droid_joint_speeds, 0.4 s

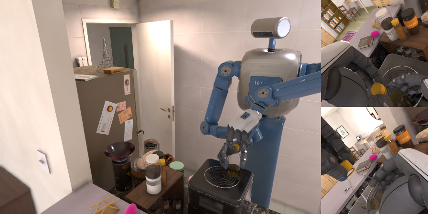R joints 0 16 -51 125 -61 -85 143, 596 -69 1296, 90 27 -33, 29 -96 1, 55, tips 22 27 176, 30 102 178, 6 106 177, -17 104 172, -40 102 155. L joints 111 25 -117 123 56 -48 77, 597 -65 1401, 0 -1 -100, -79 62 0, 18, tips 20 -46 176, 35 -86 178, 9 -85 178, -14 -61 79, -31 -60 72. Torso joints 788. Camera 1602 94 1957, -81 -48 -34, -50 87 -3

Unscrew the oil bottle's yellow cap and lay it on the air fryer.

[0.01, -0.21, 0.00, -0.13, -0.21, -0.22, 0.02, 0.70, 0.000, 0.000, 0.000, 0.000, 0.000, 0.000, 0.000, 0.000, 0.000, 0.000, 0.000, 0.000, 0.000, 0.000, 0.000, -0.06, -0.38, 0.15, -0.06, 0.18, -1.10, 1.43, 0.98, 0.003, -0.002, 0.000, 0.002, 0.003, -0.001, 0.000, 0.000, 0.000, 0.000, 0.000, 0.000, 0.000, 0.000, 0.000, 0.001]
